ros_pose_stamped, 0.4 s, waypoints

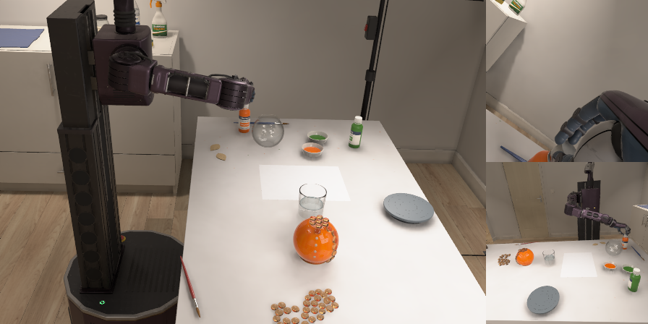R 424 216 880, 8 39 -92, 13 91 39, 12, tips 12 32 103, 18 51 105, 4 61 104, -12 53 103, -23 48 92. Camera 341 -1593 1658, 5 87 -50, 100 -3 4
pose: {position: {x: 0.4244, y: 0.2161, z: 0.8798}, orientation: {x: 0.073, y: 0.977, z: 0.199, w: 0.025}}
gripper: {position: 0.0116}
thumb: {thumb_x: 0.0122, thumb_y: 0.0317, thumb_z: 0.1027}
index: {index_x: 0.0182, index_y: 0.0506, index_z: 0.1051}
middle: {middle_x: 0.0036, middle_y: 0.0611, middle_z: 0.1041}
ring: {ring_x: -0.0123, ring_y: 0.0525, ring_z: 0.1034}
little: {little_x: -0.0233, little_y: 0.0483, little_z: 0.0916}

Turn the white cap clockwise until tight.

pose: {position: {x: 0.4257, y: 0.2133, z: 0.8603}, orientation: {x: 0.130, y: 0.975, z: 0.179, w: 0.026}}
gripper: {position: 0.0004}
thumb: {thumb_x: 0.0141, thumb_y: 0.0401, thumb_z: 0.0996}
index: {index_x: 0.0170, index_y: 0.0432, index_z: 0.1029}
middle: {middle_x: 0.0037, middle_y: 0.0510, middle_z: 0.1043}
ring: {ring_x: -0.0105, ring_y: 0.0469, ring_z: 0.1018}
